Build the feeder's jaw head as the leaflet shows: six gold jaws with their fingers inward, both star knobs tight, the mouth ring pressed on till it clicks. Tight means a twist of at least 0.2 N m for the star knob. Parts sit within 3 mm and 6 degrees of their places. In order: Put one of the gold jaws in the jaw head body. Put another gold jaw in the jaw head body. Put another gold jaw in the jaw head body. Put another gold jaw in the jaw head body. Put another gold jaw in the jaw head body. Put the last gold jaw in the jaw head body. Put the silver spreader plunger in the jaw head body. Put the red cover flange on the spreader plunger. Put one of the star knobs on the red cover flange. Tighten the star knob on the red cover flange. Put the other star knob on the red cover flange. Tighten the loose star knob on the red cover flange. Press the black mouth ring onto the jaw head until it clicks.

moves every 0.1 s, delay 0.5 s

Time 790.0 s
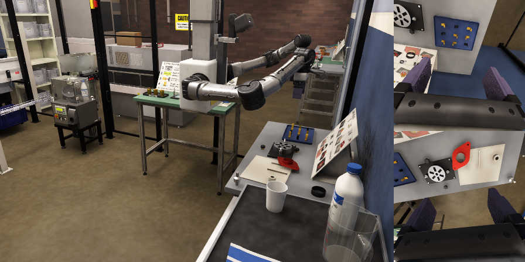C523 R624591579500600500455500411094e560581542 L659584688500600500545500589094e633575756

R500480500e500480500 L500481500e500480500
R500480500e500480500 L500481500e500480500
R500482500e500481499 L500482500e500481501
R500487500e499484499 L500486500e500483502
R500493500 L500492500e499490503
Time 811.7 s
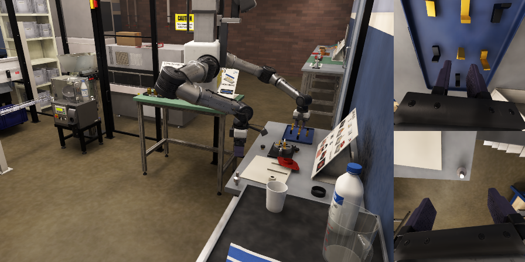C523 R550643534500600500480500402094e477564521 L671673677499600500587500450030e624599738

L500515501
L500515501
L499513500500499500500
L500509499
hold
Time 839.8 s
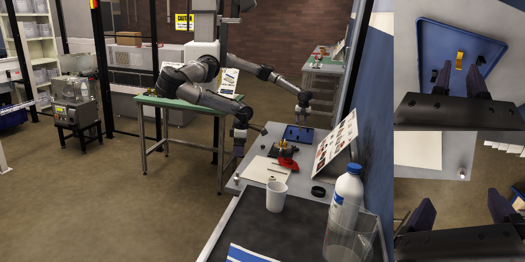C523 R550643534500600500480500402094e477564521 L680672697499600500594501466030e622598747

L500515499
L500516500
L500515501
L499513500
L500508499500500499500
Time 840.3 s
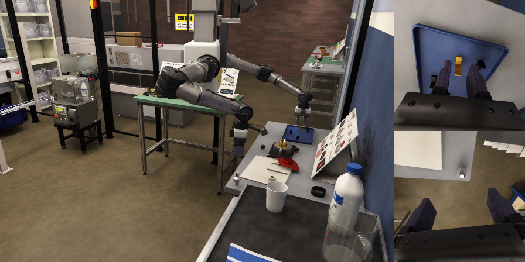C523 R550643534500600500480500402094e477564521 L680675698500600500594500465030e622599747

L500503500
hold
hold
L500500500500500500470
hold
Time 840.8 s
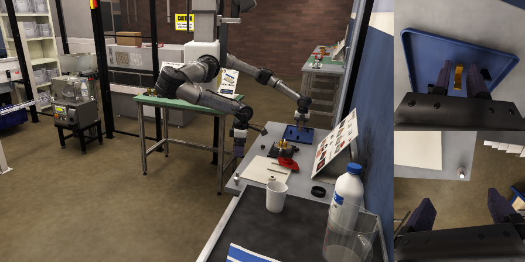C523 R550643534500600500480500402094e477564521 L680683698500600500594500465030e621603744

hold
hold
hold
hold
hold
hold
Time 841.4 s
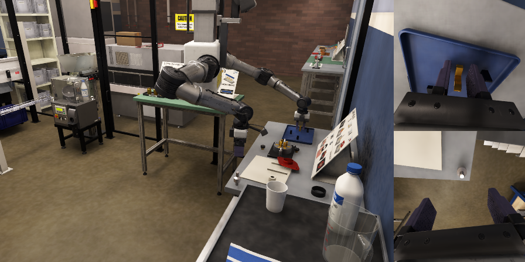C523 R550643534500600500480500402094e477564521 L680683698500600500594500465030e621604744

L500488499
L498475496500501500500
L492467485500504500500e505481508
L484469471500507501500
L476478458500510501500
L472489451500512500500
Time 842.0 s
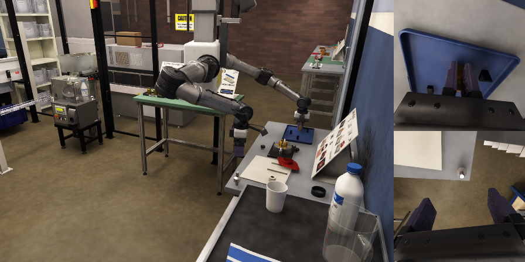C523 R550643534500600500480500402094e477564521 L680683698500600500594500465011e621604744

L470495449500512500500
L470496449500512500500e506499474
L470496449500512500500
L470496449500512500500
L470496449500512501500
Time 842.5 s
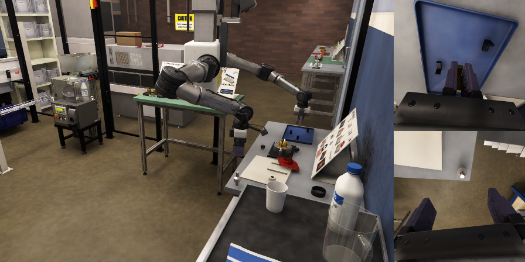C523 R550643534500600500480500402094e477564521 L674669687500600500590500456011e623597745

L470497449500513501500
L471496449500513500500
L471497450500512500500e498500459
L470501451499511500500e496501458
L472506455499510500500
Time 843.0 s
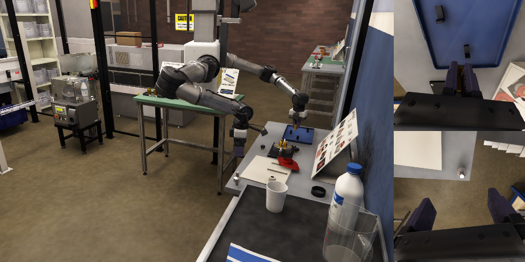C523 R550643534500600500480500402094e477564521 L658667660501600500578500438011e625597731

L478514468500507500500
L485518481500503500500
L493515493500501500500
L498507498
hold
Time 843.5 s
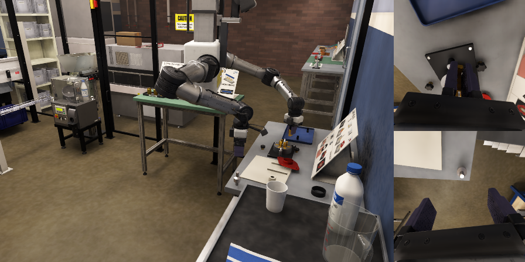C523 R550643534500600500480500402094e477564521 L642666633500600500562500422011e624598710

hold
hold
L500501500
L500503500
L500504500
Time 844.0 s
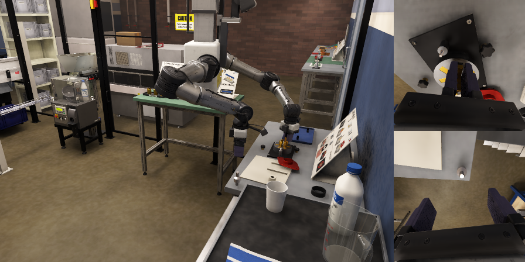C523 R550643534500600500480500402094e477564521 L635672624500600500557500418011e621603701

L499505500
L500505500
L500505500
L500504500
L500505500
L500504500
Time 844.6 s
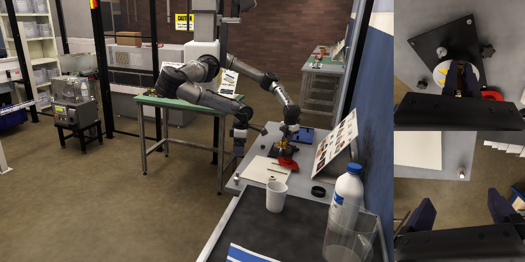C523 R550643534500600500480500402094e477564521 L635673624500600500557500418011e620603701

hold
hold
L500500500500500500519
hold
hold
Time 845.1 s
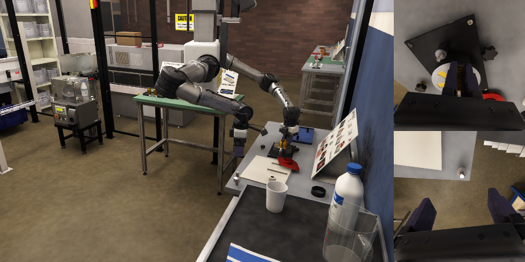C523 R550643534500600500480500402094e477564521 L635676624500600500557500418011e620605700

hold
hold
hold
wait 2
R500512499500500500460 L502487502
R499525498500500500460 L504472507
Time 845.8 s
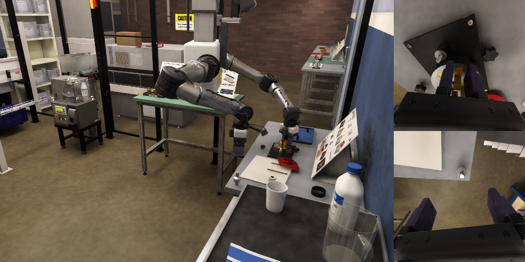C523 R550643534500600500480500402094e477564521 L635676624500600500557500418027e619605700

R499538498500500500460 L506460520500499500500
R499545498500500500460 L505459535e516475541
R499542499500500500460 L502468551500498500500e514478554
R499531500500501500460 L500480560500497500500e508484561
R499517500 L498487564500496501500
L498489565500496501500
